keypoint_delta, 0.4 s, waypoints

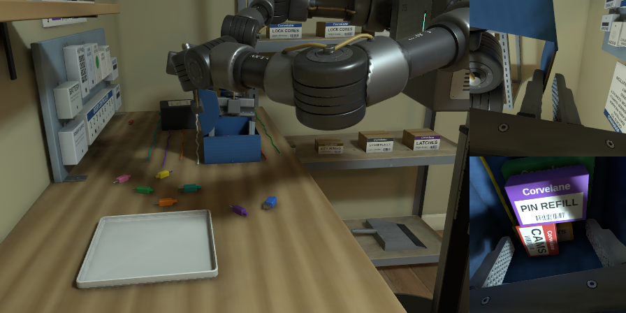R -16 333 1038, -5 96 -28, 99 8 9, 88. L -102 128 1027, -11 9 99, -98 -19 -9, 13. Base. Camera 371, -1 33 94, 100 2 0

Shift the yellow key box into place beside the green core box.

R500517496500499500500499500 L500500500504501500495499500 B500500500
